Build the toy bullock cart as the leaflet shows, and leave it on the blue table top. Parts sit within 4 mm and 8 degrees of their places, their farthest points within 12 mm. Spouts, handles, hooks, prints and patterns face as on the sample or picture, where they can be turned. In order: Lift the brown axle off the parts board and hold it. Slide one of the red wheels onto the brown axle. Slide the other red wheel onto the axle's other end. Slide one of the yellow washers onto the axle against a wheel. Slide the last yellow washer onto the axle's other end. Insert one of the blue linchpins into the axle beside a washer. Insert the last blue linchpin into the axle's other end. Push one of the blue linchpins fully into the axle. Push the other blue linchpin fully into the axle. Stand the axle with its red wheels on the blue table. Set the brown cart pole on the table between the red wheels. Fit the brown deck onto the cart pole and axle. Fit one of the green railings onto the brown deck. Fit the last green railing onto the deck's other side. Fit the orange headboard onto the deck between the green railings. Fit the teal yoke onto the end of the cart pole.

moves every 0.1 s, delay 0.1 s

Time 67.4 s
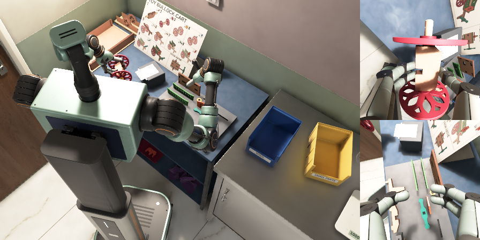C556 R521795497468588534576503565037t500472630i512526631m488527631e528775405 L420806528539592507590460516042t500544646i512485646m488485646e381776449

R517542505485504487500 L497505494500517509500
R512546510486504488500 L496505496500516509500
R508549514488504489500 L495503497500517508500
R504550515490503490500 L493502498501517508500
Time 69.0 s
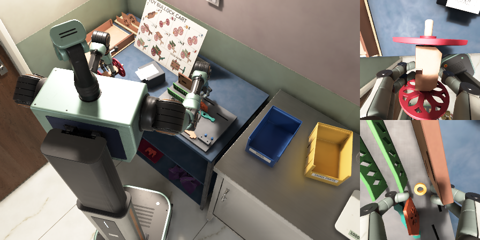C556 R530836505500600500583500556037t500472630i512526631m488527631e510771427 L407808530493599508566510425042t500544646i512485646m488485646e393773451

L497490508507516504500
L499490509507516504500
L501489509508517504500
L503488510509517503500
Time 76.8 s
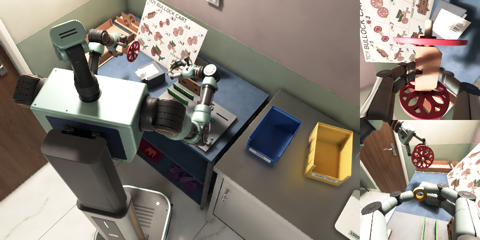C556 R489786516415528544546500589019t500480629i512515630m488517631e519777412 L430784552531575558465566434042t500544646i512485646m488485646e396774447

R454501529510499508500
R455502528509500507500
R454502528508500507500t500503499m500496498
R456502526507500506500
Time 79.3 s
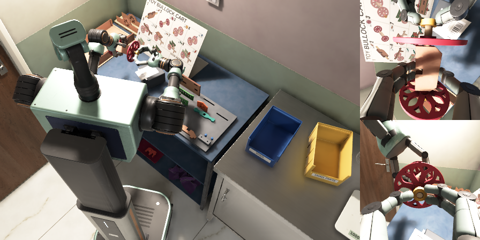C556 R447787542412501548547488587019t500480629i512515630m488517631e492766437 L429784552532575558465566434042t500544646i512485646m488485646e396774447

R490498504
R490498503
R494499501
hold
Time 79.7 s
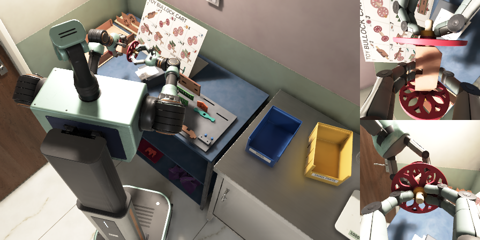C556 R443787544412501548547488587019t500480629i512515630m488517631e490764439 L429784552532575558465566434042t500544646i512485646m488485646e396774447

hold
hold
Rt500501500i500499500m500498499
R501498498t500501500i500499500m500499500
Rt500498500i500502500m500502500
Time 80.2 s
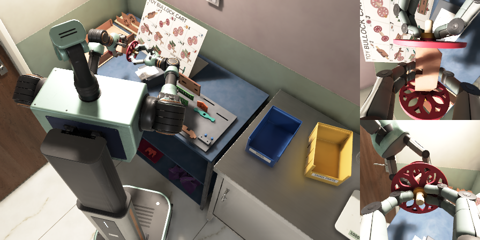C556 R443787544412501548547488587019t500479629i512515630m488517630e490764439 L429784552531575558465566434042t500544646i512485646m488485646e396774447

R502498497t500497500i500503500m500503500
R504498496t500496500i500505500m500504500
R507499494i500505500m500504500
R514499490t500499500i500505500
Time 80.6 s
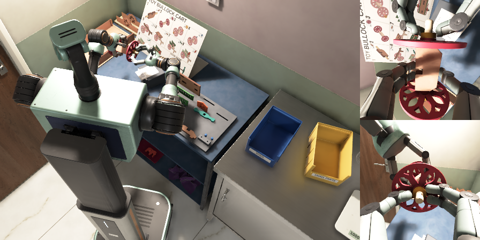C556 R444787544412501548547488587026t500476630i512519630m488520631e491764439 L429784552532575558465566434042t500544646i512485646m488485646e396774447

R523499485500500499500m500502500
R528501480502500496500
R528504477504500493500m500501500
R521505485504500493500
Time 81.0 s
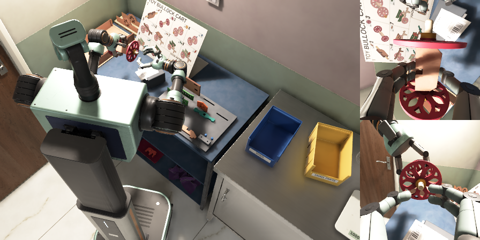C556 R454788537412504548547484587030t500475629i512523630m488522631e494770432 L429784552532575558465566434042t500544646i512485646m488485646e396774447

R513504494503500494500
R506502499
R501500500501500499500
hold
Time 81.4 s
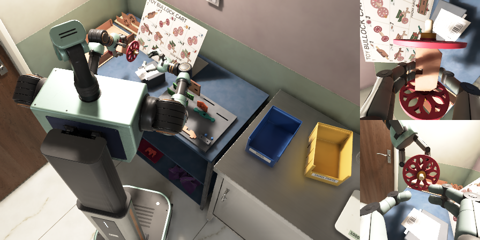C556 R459790535413509548546478586030t500476630i512523630m488523631e497773428 L429784552532575558465566434042t500544646i512485646m488485646e396774447

hold
hold
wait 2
R500499499t500496504i500504504m500504504
Rt500485513i500518514m500518513
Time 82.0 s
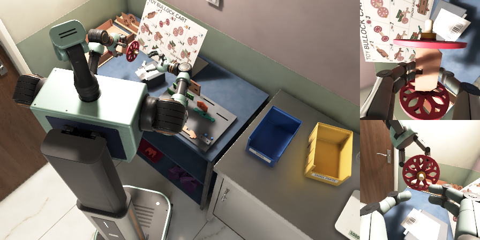C556 R459790535413509548546478586030t500476630i512523630m488523631e497773428 L429784552532575558465566434042t500544646i512485646m488485646e396774447

Rt500467517i500536517m500536517
Rt500459511i500539511m500539511
Ri500532503m500532503
Rt500483499
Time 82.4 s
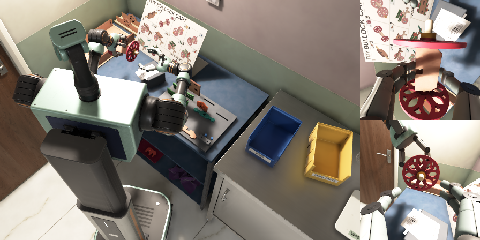C556 R459790535413508548546478586094t500445647i512556648m488556648e497772428 L429784552532575558465566434042t500544646i512485646m488485646e396774447

Rt500491499i500508499m500508499
Rt500495499
Rt500501500i500498500m500498500
R500499498498502500500t500512500i500490500m500489500 L500499499500502500500
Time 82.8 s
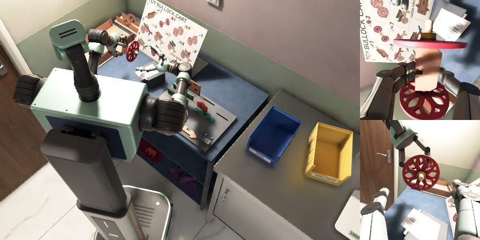C556 R459790535413509548546478586126t500426646i512573647m488574647e497772428 L429784552532575558465566434042t500544646i512485646m488485646e396774447

R500499497495504499500i500489500m500489500 L500499498500504500500
R501499495491506499500t500510499i500490499m500490499 L501499497501507500500
R502500493488509499500t500507499i500490499m500490499 L503499496501510500500
R505501491486512499500t500505499i500489499m500490499 L506500494501513499500
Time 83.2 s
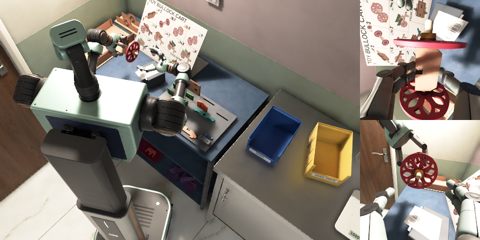C556 R460790534418516555554488584101t500440646i512559647m488558647e494776423 L430784551537575555458567438042t500544646i512485646m488485646e393774448

R508502488485512499500t500505500i500488500m500489500 L509500492501515499500
R511503485484512499500t500506500i500487500m500488500 L511502491500518499500
R513504484485512499500t500507500i500487500m500487500 L514502491500519499500
R515506482485512499500t500508500i500488500m500488500 L515502490501519499500
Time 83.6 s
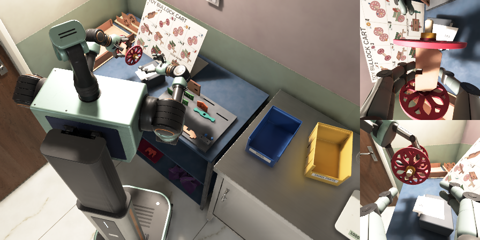C556 R464792529428529563566503575083t500446646i512546646m488546647e491780415 L435785548549574546447568449042t500544646i512485646m488485646e390774449

R517507479484511499500t500509500i500488500m500488500 L517502489501519499500
R519507477484511499500t500509500i500488500m500488500 L518502488501519499500
R521507476485512498500t500509500i500488500m500488500 L519503488501519499500
R522508474484512498500t500509500i500488500m500488500 L521504487501519499500
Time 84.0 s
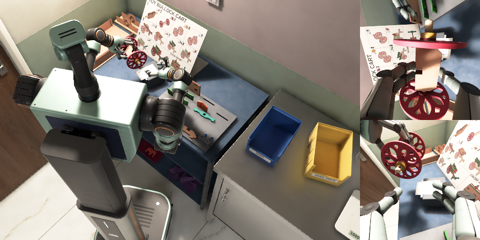C556 R472796521440546565578518560058t500456646i512531647m488532647e490783406 L442787543561572531436569466042t500544646i512485646m488485646e390773452

R523508472484512499500t500512500i500488500m500488500 L522503486501519499500
R525509471484512499500t500512500i500495500m500495500 L523504486500519499500
R527510470484512499500t500512500i500495500m500495500 L524504486500519499500
R528510470485511499500t500512500m500497500 L526504485500518500500
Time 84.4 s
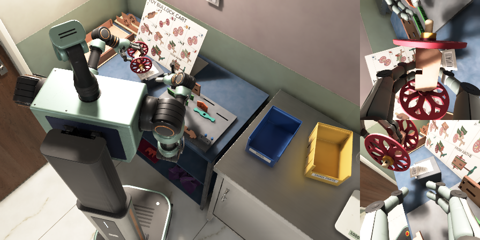C556 R483800509453562563588528539034t500470646i512520647m488521647e493785398 L452789538569571513430570486042t500544646i512485646m488485646e393770455

R530510468485511498500t500501500i500498500m500498500 L527504484501519500500
R531509467484512498500t500504499i500495499m500494499 L528505483501519499500
R531509466484512499500t500505500i500499500m500499500 L529505483500518499500
R532510465484512499500t500505499i500498499m500498499 L530505483500518499500
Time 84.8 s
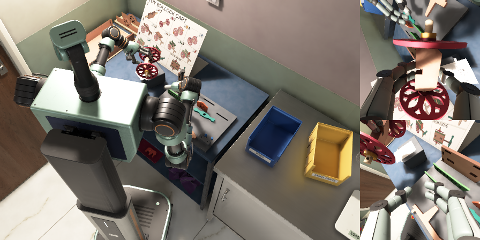C556 R496805495465577554593532516023t500476645i512517646m488517646e502786390 L464792530571570494430571507042t500544646i512485646m488485646e400765458

R533510465485511499500t500501500i500501500m500501500 L531505482500519499500
R535511464484511498500t500502500 L532506482500519500500
R535510465485512498500 L531505483500517500500
R535510464484512499500 L527504485500514499500
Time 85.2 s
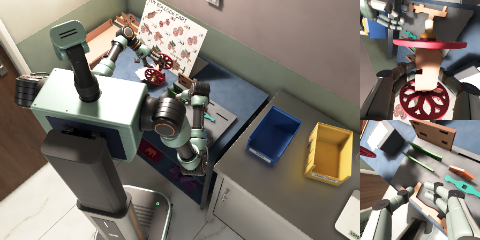C556 R511810479475588540595531492019t500480645i512517646m488517646e517783381 L478795523567570474435571526042t500544646i512485646m488485646e408757463

R534510464484512499500 L520503488501511499500
R535510464484512498500 L513502491501508500500
R534510465485511498500 L506500494500505500500
R533510465485511499500 L501499497500503500500
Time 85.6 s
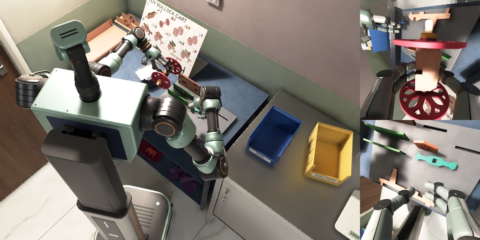C556 R527815464482596522591525468018t500482645i512517646m488517646e535774373 L487797518562570464440572536042t500544646i512485646m488485646e414747468

R532510467484512499500
R530510470484512498500
R526511472484512498500
R519512478485511499500
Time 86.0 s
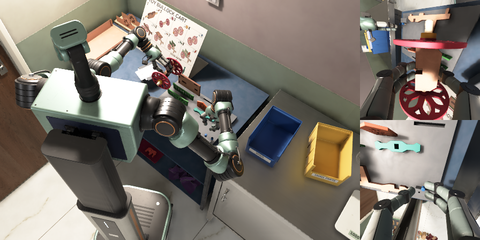C556 R541820450486599502584513448018t500482645i512517646m488517646e547764368 L487797518562570463441572537042t500544646i512485646m488485646e415745469

R514513483486511499500
R507512489489508498500
R501510495493505499500
R498506497
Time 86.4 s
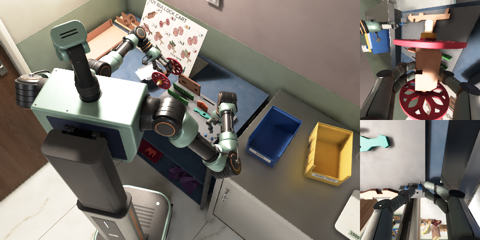C556 R547826443486598486576501435018t500482645i512517646m488517646e546766371 L487797518562570463441572537042t500544646i512485646m488485646e415745469

R499501498499500499500
R499499499
hold
hold
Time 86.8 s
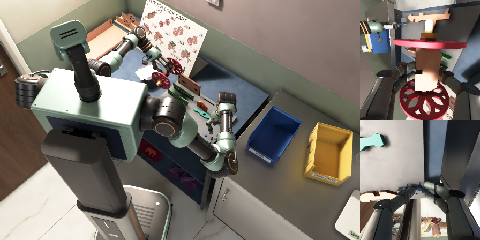C556 R546827443486598484575500434018t500482645i512517646m488517646e543768373 L487797518562570463441572537042t500544646i512485646m488485646e415745469

R498504498
R497510498
R497512497
R497510497
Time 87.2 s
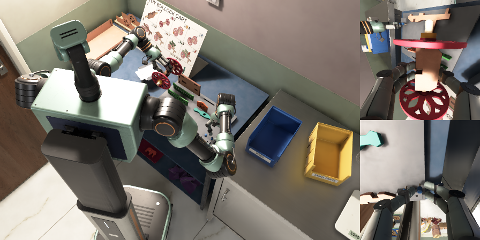C556 R546831442486598484575500434018t500482645i512517646m488517646e542769373 L487797518562570463441572537042t500544646i512485646m488485646e415745469

R498505498
R499501499
hold
hold
hold
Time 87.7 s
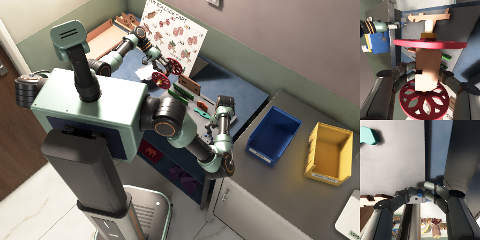C556 R546833442486598484576500434018t500482645i512517646m488517646e540771372 L487797518562570463441572537042t500544646i512485646m488485646e415745469

hold
R498498499
R498498500
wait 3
Rt500504500i500496500m500496500
hold
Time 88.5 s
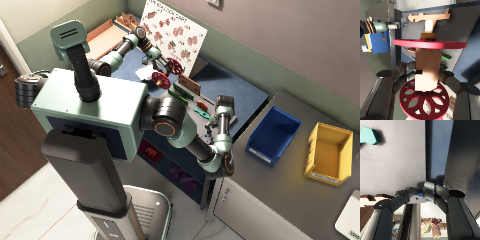C556 R545833442486598484576500434018t500482645i512517646m488517646e540771373 L487797518562570463441572537042t500544646i512485646m488485646e415745469

Rt500504500m500496500
Rt500504500i500496500m500496500
Rt500504500i500496500m500496500
Rt500504500m500496500
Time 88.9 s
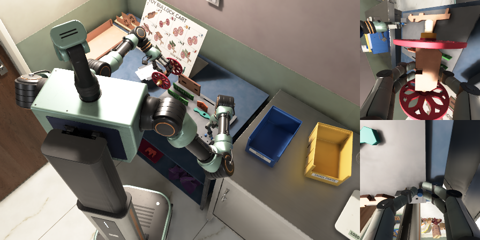C556 R545833442486598484576500434008t500487645i512512646m488512646e540771373 L487797518562570463441572537042t500544646i512485646m488485646e415745469

Rt500499500i500496500m500501500
Ri500496501
Ri500496501
Rt500501500i500498500m500499500
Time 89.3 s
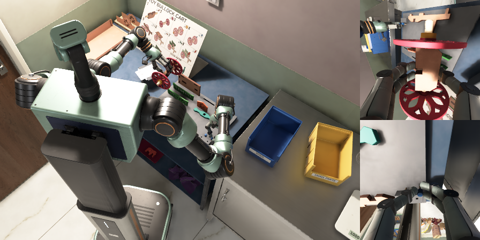C556 R545833442486598484576500434007t500487646i512508647m488513647e540771373 L487797518562570463441572537042t500544646i512485646m488485646e415745469

Rt500504499i500499499m500496499
Rt500508497i500497497m500494498
R499495499t500508497i500496498m500493498
R499488499
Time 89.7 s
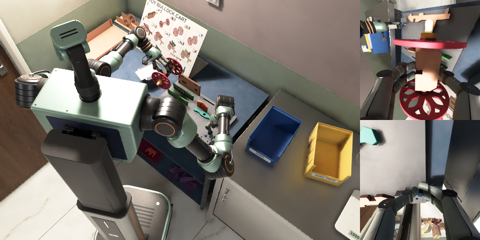C556 R545832442486598484575500434001t500490645i512504645m488512647e540770372 L487797518562570463441572537042t500544646i512485646m488485646e415745469

R499482499m500493497
R499481499m500492497
R498486499m500491497
R499493499
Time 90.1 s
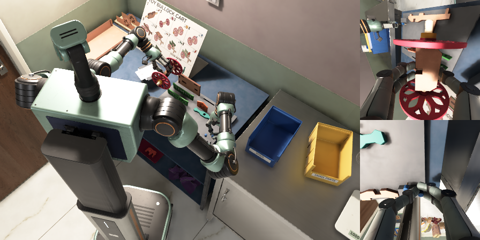C556 R545826442487598484576500434000t500490645i512503645m488512647e543768372 L487797518562570463441572537042t500544646i512485646m488485646e415745469

hold
Rt500504499m500492497
Rt500501500i500502501m500494498
Ri500503500
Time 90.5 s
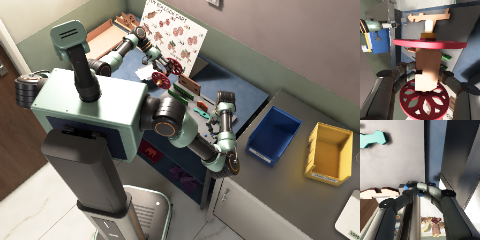C556 R545825442486598484576500434000t500490645i512503645m488512647e544767372 L487797518562570463441572537042t500544646i512485646m488485646e415745469

Rt500502499
Rt500503499i500503500m500495498
hold
Ri500503499
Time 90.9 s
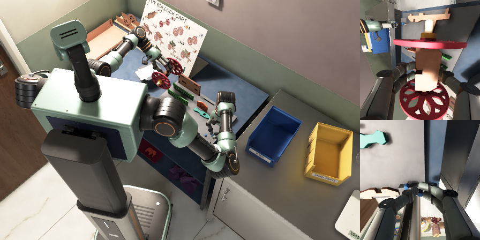C556 R545825442486598484576500434003t500489645i512506645m488512647e544767372 L487797518562570463441572537042t500544646i512485646m488485646e415745469

hold
Rt500504498i500503499
hold
hold
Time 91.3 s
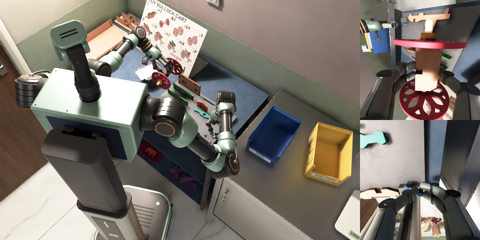C556 R545825442486598484576500434004t500489645i512508644m488512647e544767372 L487797518562570463441572537042t500544646i512485646m488485646e415745469

hold
R498494499501498501500
R497490500502495502500
R495488501504490503500
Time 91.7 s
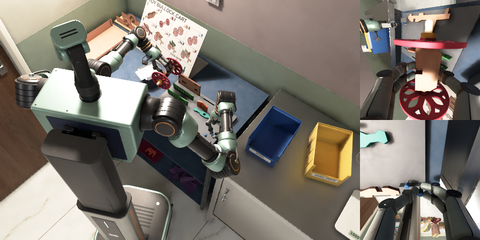C556 R545824442486598485577501436004t500489645i512509644m488512647e545767372 L487797518562570463441572537042t500544646i512485646m488485646e415745469

R492487502506486504500
R489487504507483504500
R487487505507482505500
R487488506507483505500
